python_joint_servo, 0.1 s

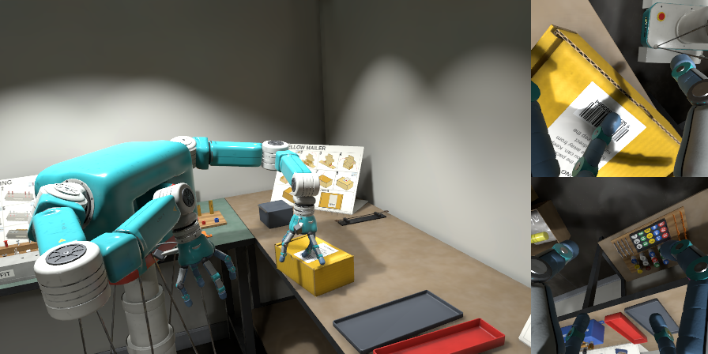R joints 66 61 -57 141 73 -94 39, 343 -197 992, 26 3 -96, 59 79 19, 100, tips 0 -57 123, 57 0 123, 0 56 123, -56 0 124. L joints 73 45 -73 92 90 -81 108, 464 154 912, -9 -10 -99, -67 -73 14, 61, tips 0 68 123, 100 0 105, 0 -7 120, -97 0 107. Torso joints 468. Base. Camera 755 -945 1461, -32 91 -26, 95 31 -8
right.servo_j([1.149, 1.057, -1.003, 2.465, 1.281, -1.648, 0.680])
right.gripper.move(0.100)
right.move_thumb(0.000, -0.057, 0.123)
right.move_index(0.057, 0.000, 0.123)
right.move_middle(0.000, 0.056, 0.123)
right.move_ring(-0.056, 0.000, 0.124)
left.servo_j([1.278, 0.777, -1.269, 1.610, 1.571, -1.421, 1.892])
left.gripper.move(0.061)
left.move_thumb(0.000, 0.068, 0.123)
left.move_index(0.100, 0.000, 0.105)
left.move_middle(0.000, -0.007, 0.120)
left.move_ring(-0.097, 0.000, 0.107)
torso.move(0.468)
base.move(0.000, 0.000, 0.000)

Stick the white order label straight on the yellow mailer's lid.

right.servo_j([1.150, 1.057, -1.002, 2.464, 1.283, -1.648, 0.679])
right.gripper.move(0.101)
right.move_ring(-0.057, 0.000, 0.124)
left.servo_j([1.275, 0.778, -1.273, 1.616, 1.567, -1.418, 1.897])
left.gripper.move(0.068)
left.move_middle(0.000, -0.013, 0.124)
left.move_ring(-0.098, 0.000, 0.106)
